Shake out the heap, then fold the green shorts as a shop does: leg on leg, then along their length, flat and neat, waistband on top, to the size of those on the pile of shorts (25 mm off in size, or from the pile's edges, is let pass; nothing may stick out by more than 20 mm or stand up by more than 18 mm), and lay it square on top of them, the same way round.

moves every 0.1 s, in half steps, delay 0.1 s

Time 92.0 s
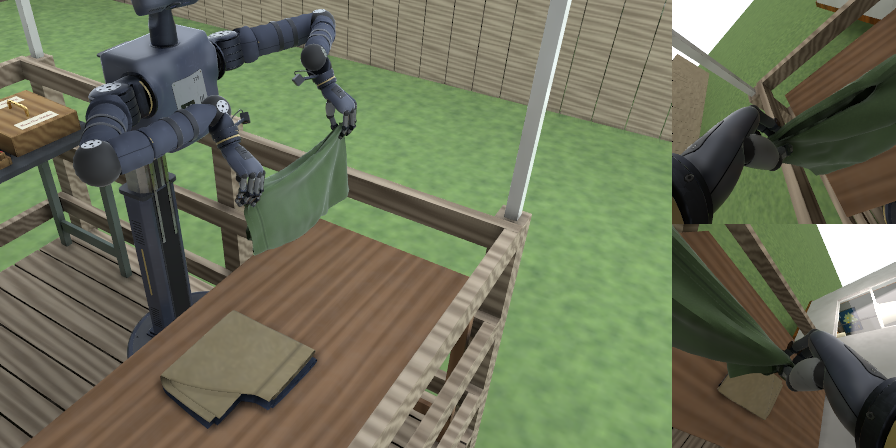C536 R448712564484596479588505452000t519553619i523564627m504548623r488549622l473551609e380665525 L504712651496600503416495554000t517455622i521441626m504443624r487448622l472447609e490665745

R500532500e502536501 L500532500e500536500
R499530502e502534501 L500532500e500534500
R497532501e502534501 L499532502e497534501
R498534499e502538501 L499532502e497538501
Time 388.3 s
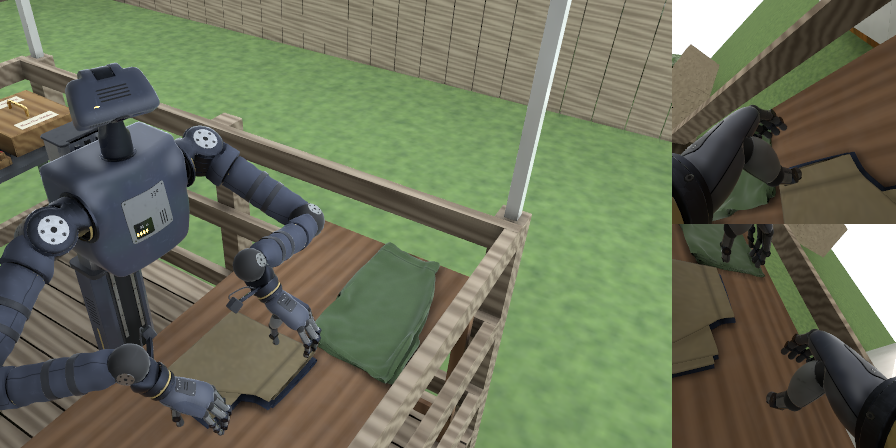C536 R443764449500600500598500518065t515507624i521587626m504587625r487588621l472589609e347729432 L483766504500600500406500534065t515493624i522413625m504413625r488412622l472411609e484737590

B509502575
B508502572
B507502570
B507502568
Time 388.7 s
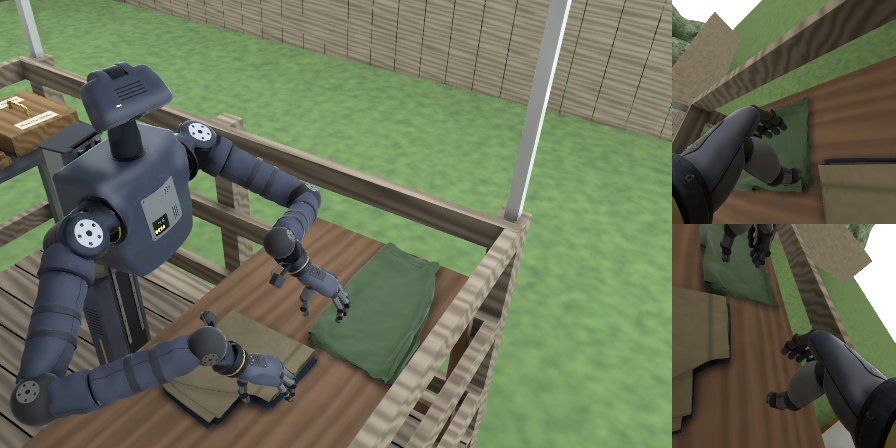C536 R472764467500600500592500540065t515507624i521587626m504587625r487588621l472589609e381729429 L498766529500600500401500512065t515493624i522413625m504413625r488412622l472411609e479737613

B507502565
B507502561
R498498499 B506502558
B506502554
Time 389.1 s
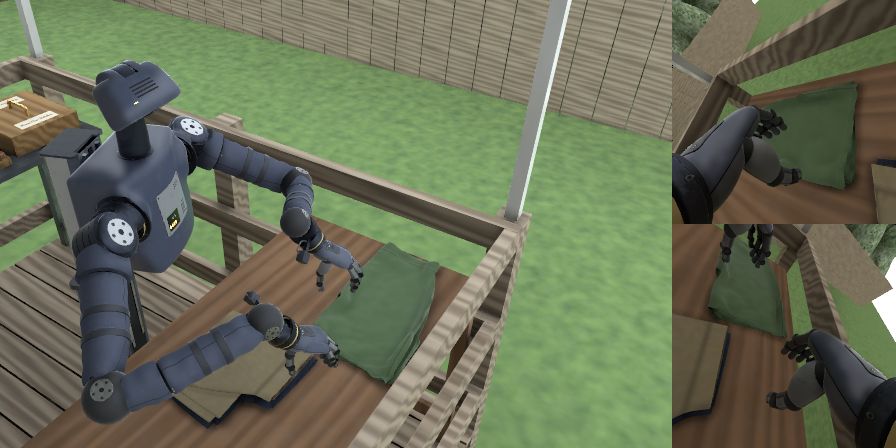C536 R493764488500600500582500557065t515507624i521587626m504587625r487588621l472589609e410729433 L506766554500600500400500492065t515493624i522413625m504413625r488412622l472411609e471737632

R498496499 L498496499 B505502551
B505502547
B505502543
L498498499 B504502539
